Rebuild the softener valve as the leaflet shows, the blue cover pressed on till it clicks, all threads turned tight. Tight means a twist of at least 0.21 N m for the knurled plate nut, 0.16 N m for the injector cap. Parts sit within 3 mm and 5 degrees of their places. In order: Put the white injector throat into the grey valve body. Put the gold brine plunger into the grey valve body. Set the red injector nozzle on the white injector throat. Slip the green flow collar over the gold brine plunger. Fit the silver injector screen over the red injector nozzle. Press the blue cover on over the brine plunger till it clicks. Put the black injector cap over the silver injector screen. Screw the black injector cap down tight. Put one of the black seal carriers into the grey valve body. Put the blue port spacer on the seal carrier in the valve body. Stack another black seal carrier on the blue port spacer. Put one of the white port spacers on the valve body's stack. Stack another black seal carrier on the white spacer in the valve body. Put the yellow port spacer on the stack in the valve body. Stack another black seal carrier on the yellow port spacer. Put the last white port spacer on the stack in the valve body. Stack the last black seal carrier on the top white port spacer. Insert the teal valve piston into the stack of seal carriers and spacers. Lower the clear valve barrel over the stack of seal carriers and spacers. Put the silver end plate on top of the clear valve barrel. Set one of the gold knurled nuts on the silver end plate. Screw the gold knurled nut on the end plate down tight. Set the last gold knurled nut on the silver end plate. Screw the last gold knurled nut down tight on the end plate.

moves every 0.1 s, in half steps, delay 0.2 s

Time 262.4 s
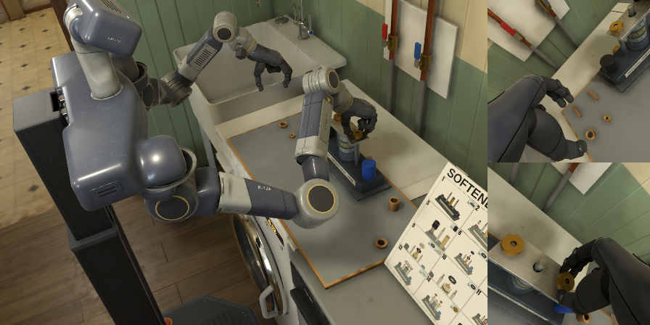C540 R549704509500600500595501531021t514529624i525565626m507566625r490540562l479539556e510685428 L497694569500600500401500489060t515491624i524416625m507415626r490460566l479460559e416695584

R499498497500606500500t500501500i500501500m500501500r500500502
R499498497501576498500t500499500i501502500m500502500
R497498496500532500500t500498500i500504500m500504500
R498498495500506500500t501496500i500504500m500504500
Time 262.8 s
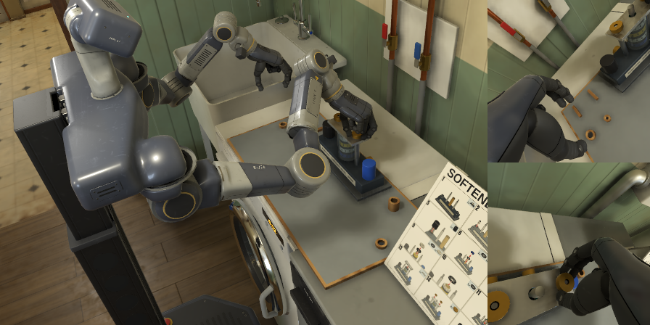C540 R549704510500600500590500457024t514527625i525566626m507567625r490540562l479539556e508679447 L497694569500600500401500489060t515491624i524416625m507415626r490460566l479460559e416695584

Rt501495500i499506500m500504500r500500501l500500501
Rt501497500i499503500m500501500r500500502l500500502
R498500499500498500500
R498500499500468500500r500500502l500500502
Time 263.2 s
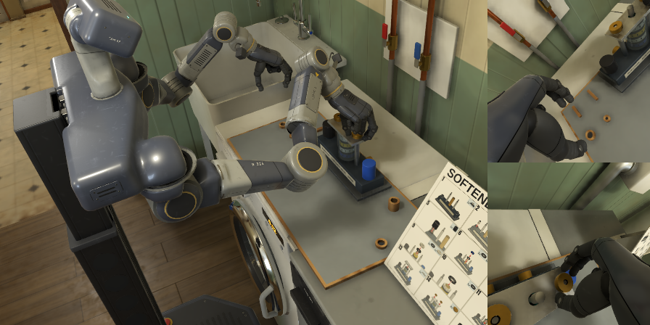C540 R549704509500600500587500450033t514523625i524571626m506572625r490540563l479539557e507678451 L497694569500600500401500489060t515491624i524416625m507415626r490460566l479460559e416695584

R499498497500428500500r500500502e519518433
R499498493500404500500
R499500493500398500500
R497500496500398500500e505522417
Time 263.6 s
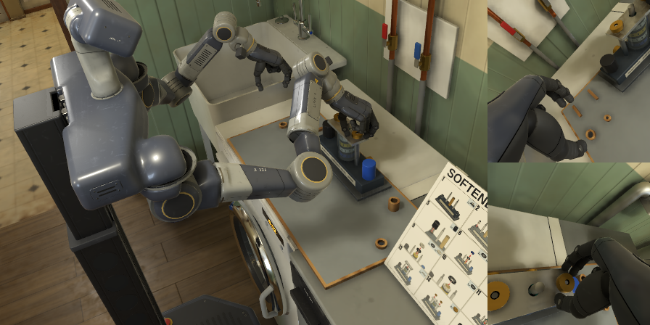C540 R549704510500600500599500483034t515522625i524572626m506571625r490540566l478539559e508680444 L497694569500600500401500489060t515491624i524416625m507415626r490460566l479460559e416695584

R498498499502398501500t500502500i500498500m500498500
R498498499502398501500t500506500i500494500m500495500
R499498497502400501500
R502498496503428499500t500505500i500494500m500495500
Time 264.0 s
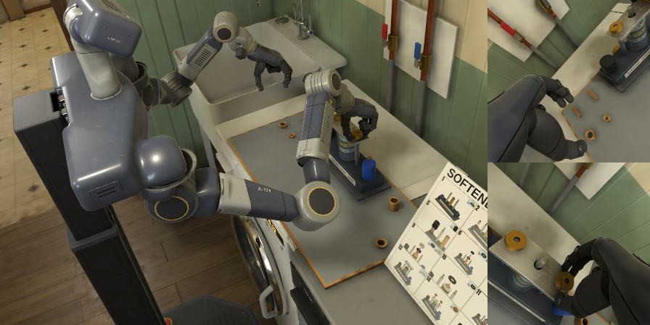C540 R549704509500600499583500556032t515523625i524571626m506570625r490540566l478539559e510685426 L497694569500600500401500489060t515491624i524416625m507415626r490460566l479460559e416695584

R501498498503468499500t500505500i500499500m499500500
R496498498t500502499i500497499m500499499
Rt501511497i499493498m500496498r500500498l501500499
R498500499500524500500t502520493i498488496m500490496r500500497l501500497e504494502
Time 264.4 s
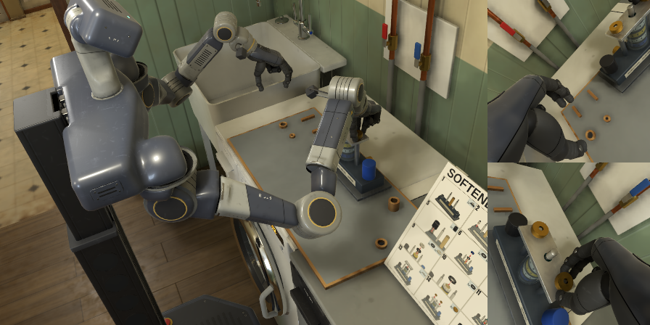C540 R550704509501600500552499585024t515528625i524568626m506566625r490540566l478539559e510686421 L497694569500600500401500489060t515491624i524416625m507415626r490460566l479460559e416695584

R498498499499554502500t503523492i498486496m500488496
R496498498500570500500m500490496r500500497l501500497
R498498499500574500500t504518494i498489497m500493497r500500497l501500498
R498498499500574500500t504516495i498490497m499494498l501500498
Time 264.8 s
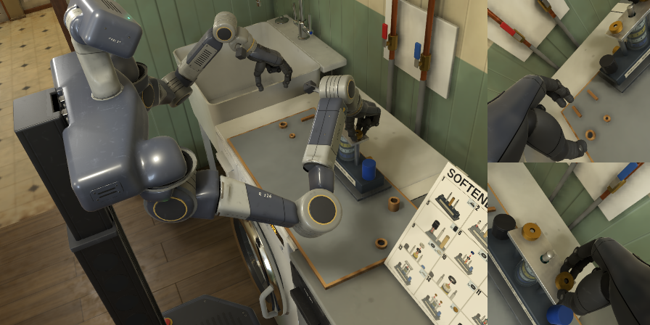C540 R549704509500600500572500569020t514530624i524566625m506564624r490540563l479539557e510686422 L497694569500600500401500489060t515491624i524416625m507415626r490460566l479460559e416695584

R498498499500574500500t505519494i498489497m499492497r500500497l500500498e501484550
R498496499501552498500t506521493i498488497m499491497l500500498
R499496497501522498500t507523492i498487496r500501497l500500498
R499496497500506500500t508523492l500501498
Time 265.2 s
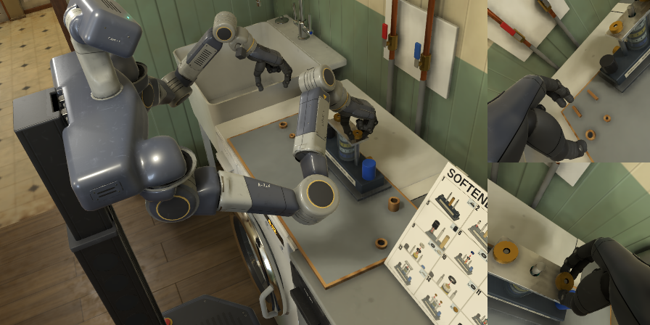C540 R549704509500600500597500523019t512530624i524565625m506564624r490540560l479539554e510684430 L497694569500600500401500489060t515491624i524416625m507415626r490460566l479460559e416695584

Rt509523492i498488496m500491496r500501498
Rt508521493i498489497m500492497
Rt504510498i499495499m500496499
Rt500499500i500501500m500501500r500500501l500499501
Rt500498500i500502500m500502500
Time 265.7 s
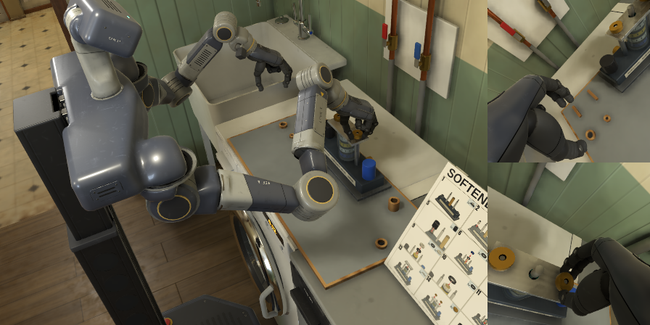C540 R549704509500600500598500518020t511529624i524565626m506564625r490541557l479540552e510683432 L497694569500600500401500489060t515491624i524416625m507415626r490460566l479460559e416695584

Rt500497500i500503500m500503500
Rt500497500i500504500m500504500
Rt502495500i500504500m500504500r500500502l501500502
Rt503496500m500503500r500500504
Rm500502500l500501504
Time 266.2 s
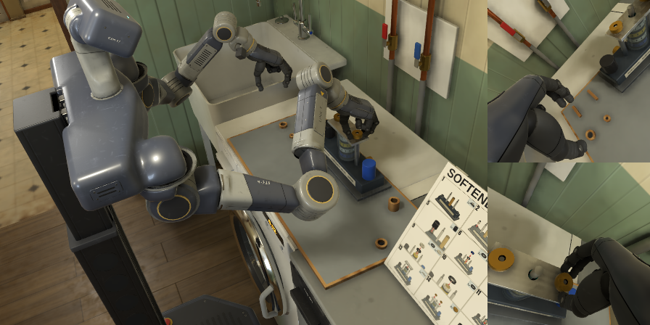C540 R549704509500600500598500518027t511526624i524569626m506568625r490541558l478539553e510683432 L497694569500600500401500489060t515491624i524416625m507415626r490460566l479460559e416695584

Rt502499500l500500504
Rr500500502
Rr500500502l500499502
Ri499500500l500500502
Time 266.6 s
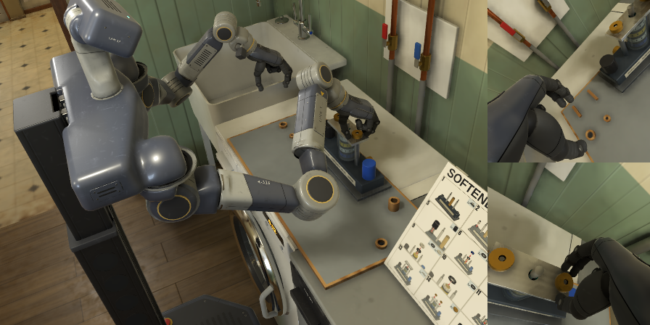C540 R549704509500600500598500518033t514523624i524571626m506571625r491541562l479539557e510683432 L497694569500600500401500489060t515491624i524416625m507415626r490460566l479460559e416695584

Rr499500502
Rr499500502
R499500497500498500500r500500502
R499500497500478500500
R499500497500448500500
R497498496500430500500
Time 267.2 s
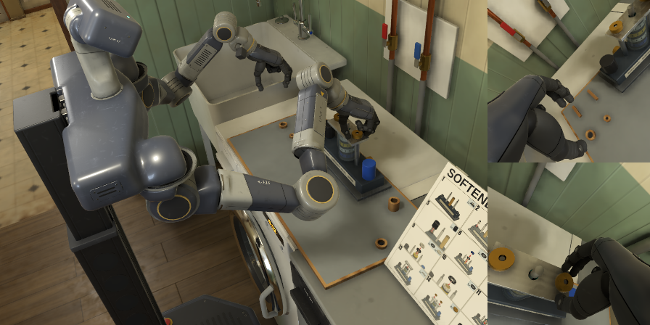C540 R549704509500600500598500518033t514522624i523571626m506571625r490540565l478539560e510683432 L497694569500600500401500489060t515491624i524416625m507415626r490460566l479460559e416695584

R498498495500426500500t501501501i500498500m500499501e501506455
R499498497502426501500t501504501i500495500m500496501
R501498498502428501500t501505500i500495500
R501498498501448498500t500506500i500494500m500494500
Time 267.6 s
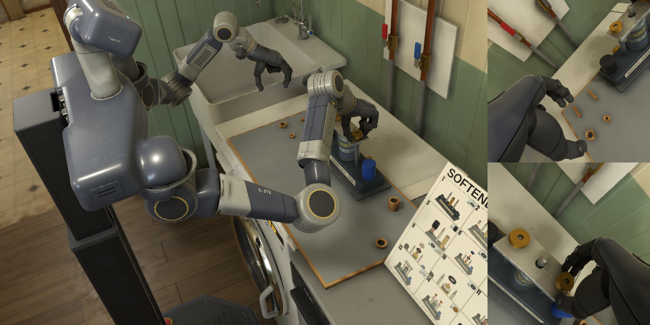C540 R549704509500600499580500560033t514522624i523571626m506571625r490541566l478539560e510685424 L497694569500600500401500489060t515491624i524416625m507415626r490460566l479460559e416695584

R499498497501476498500t500506500i500494500m500494500
Rt500501500i500499500m500494500
R497500496500502500500t500503499i500497499m500498499
R497500496500524500500t501512496i499492497m500495497r500500498l500500499
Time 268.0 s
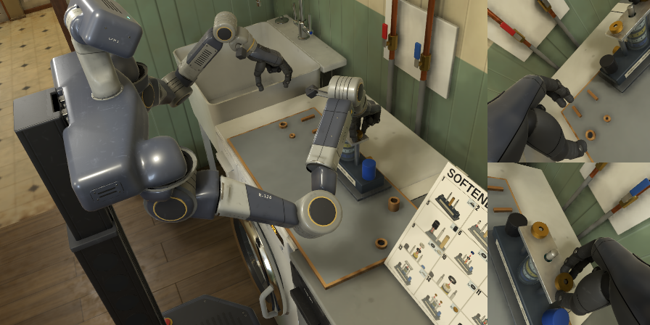C540 R550704509500600500552500585023t515527625i524566626m506565626r490541566l478539560e510686421 L497694569500600500401500489060t515491624i524416625m507415626r490460566l479460559e416695584

R496500498500552500500t502522493i499488496m500491495r500500497l501500497e502494510
R496498498500570500500t503525491i498486495m500488494
R496498498500574500500i498487496r500500497l501501497
R499498497500574500500t507524492r500500497l501500498
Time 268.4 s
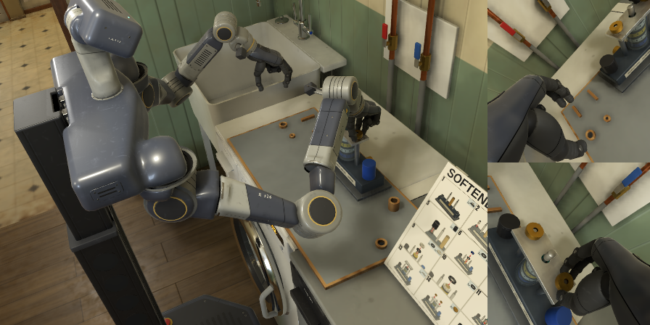C540 R549704509500600500567500574020t513528624i524565625m506564625r490541564l479539559e510685421 L497694569500600500401500489060t515491624i524416625m507415626r490460566l479460559e416695584

R499498497500574500500t510523492m499486494l500500498
R499496497500554500500r500500497l500500498e502484539
R498496495500524500500t514524492l500500498
R498498495
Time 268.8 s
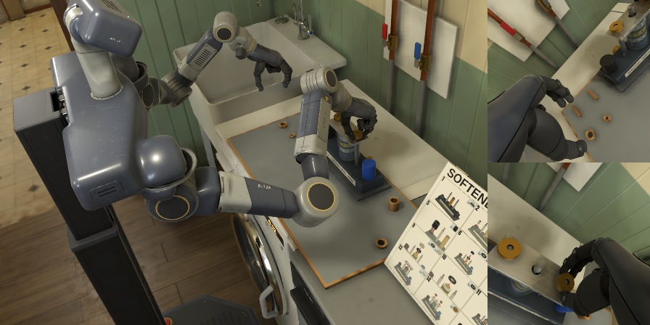C540 R549704510500600500596500529019t508529624i525563625m507565625r491540561l479540555e510684430 L497694569500600500401500489060t515491624i524416625m507415626r490460566l479460559e416695584

R498498495500502500500t516525492m498485494r499501497l500501498
Rt515523493i497490497m498486495r500500498l500500498
Rt507510498i499496499m499494498r500500499l500500499
Rt499500500i500500499m501500500r500500502l500499501
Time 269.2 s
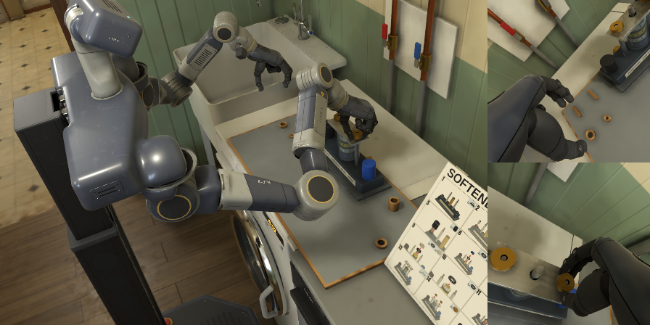C540 R549704510500600500598500519020t508529624i525563625m507566625r490541559l479540553e510683432 L497694569500600500401500489060t515491624i524416625m507415626r490460566l479460559e416695584

Rt497498500i500501500m501501500r500500502
Rt497497500i500503500m501502500
Rt498496499i500504500m500503499
Rt501495500i499506500m499505499r500500502l501500502
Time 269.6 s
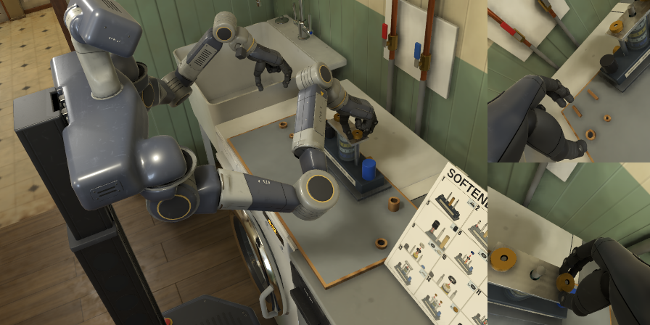C540 R549704510500600500598500518023t510527624i525564625m508567626r490541559l478539553e510683432 L497694569500600500401500489060t515491624i524416625m507415626r490460566l479460559e416695584

R499498497t504496500i499506500m499503499r500499503l501500503
Rt505498500i499504500r500498503
Rt504500500i499501500m499500500r500500502
Rt503500500r500500502l500500502
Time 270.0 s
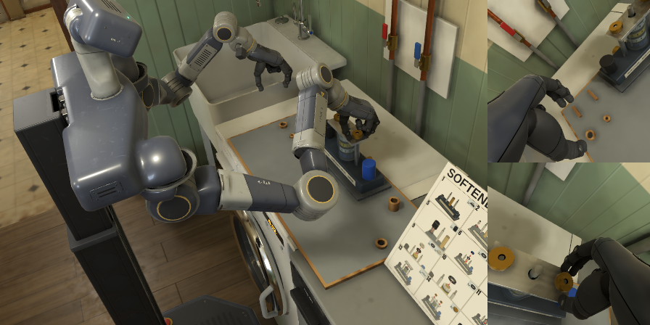C540 R549704509500600500598500518033t510522624i525570625m507572625r491540561l479539555e510683432 L497694569500600500401500489060t515491624i524416625m507415626r490460566l479460559e416695584

hold
Rr500500502l500500502
Rl500500502
Rr499500502
Rr499501501
R499500497500478500500
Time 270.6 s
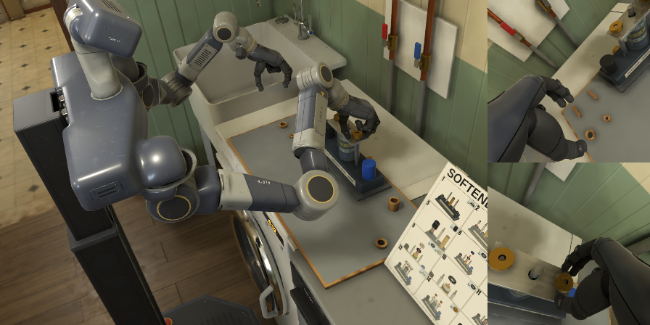C540 R549704509500600500598500518034t515522624i524571625m506572625r491539565l479539559e510683432 L497694569500600500401500489060t515491624i524416625m507415626r490460566l479460559e416695584

R499500497500448500500
R497498496500430500500
R497498496500426500500t500501500i500499500m500499500e500506457
R499498497500426500500t500504500i500496500m500496500
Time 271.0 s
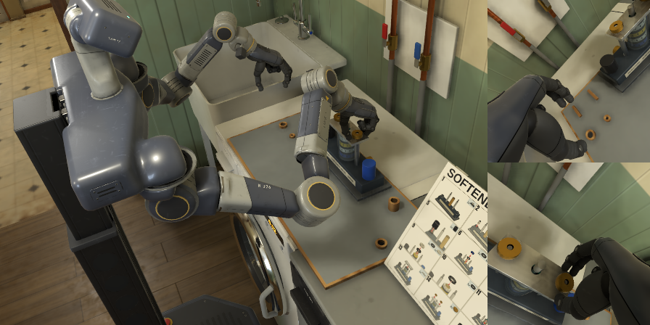C540 R549704509500600500591500542034t515522624i524571625m506572625r490540566l479539559e510684428 L497694569500600500401500489060t515491624i524416625m507415626r490460566l479460559e416695584

R499498497500426500500m500496500
R499498497503448499500t500504500i500496500m500496500
R499498497503478499500t500503500i500496500m500496500
Rt500503500i500495500m500496500
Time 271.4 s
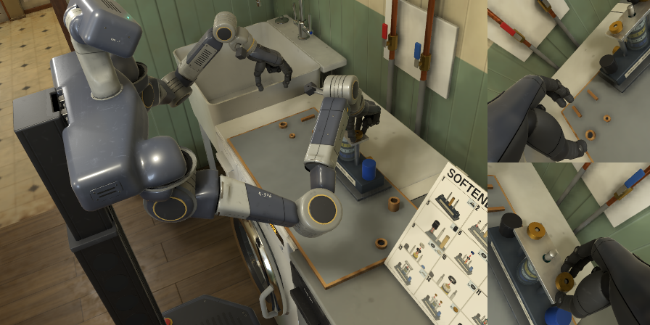C540 R549704509500600500556500583028t515525624i524568625m506568625r490540566l479539559e510685421 L497694569500600500401500489060t515491624i524416625m507415626r490460566l479460559e416695584

Rt500503500i500501500m500500501
R497500496500522500500t501506499i499497499m500497499
R497500496500552500500t502518495i498491497m500491496r500500498l500500498
R496500498500570500500t503527490i498484495m499485493r500500497l501500497e504490522
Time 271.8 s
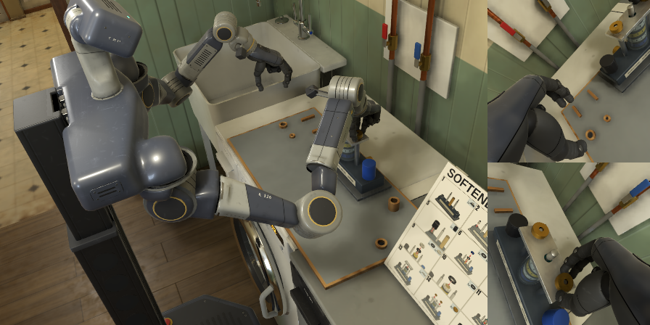C540 R550704509500600500554499584024t515527624i524567626m506567626r490540566l479539559e510685421 L497694569500600500401500489060t515491624i524416625m507415626r490460566l479460559e416695584

R498500499500576500500t504526490i498484495
R498498499500576500500t505520493i498487496m500490496r500500497l501501497
R498498499500574500500t509522492i497487496m500489496r500500497
R499498497500552500500t512525491i497486496m500487495l500500498
